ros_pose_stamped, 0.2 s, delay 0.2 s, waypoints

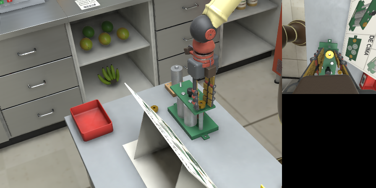R 599 -50 144, 1 0 -100, 100 7 1, 38. Base. Camera 1193 795 968, -32 -73 -60, -88 46 -9
pose: {position: {x: 0.5993, y: -0.0502, z: 0.1444}, orientation: {x: 0.683, y: 0.731, z: 0.001, w: 0.003}}
gripper: {position: 0.0379}
base: {forward: 0.0000, left: 0.0000, turn_left: 0.000}

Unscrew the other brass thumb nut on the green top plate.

pose: {position: {x: 0.5991, y: -0.0494, z: 0.1437}, orientation: {x: 0.834, y: 0.551, z: 0.004, w: 0.004}}
gripper: {position: 0.0389}
